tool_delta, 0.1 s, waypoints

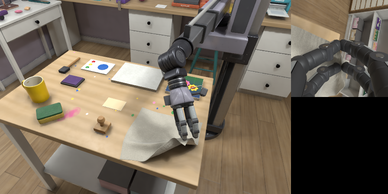R 143 481 372, 21 64 -74, 0 -75 -66, 0, tips 18 -3 146, 18 6 147, -18 10 146, -18 -6 145. Camera 1340, 1 66 75, 100 -1 0

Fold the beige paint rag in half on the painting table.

R514498483492490513500t500530479i500457466m500459470r500539470
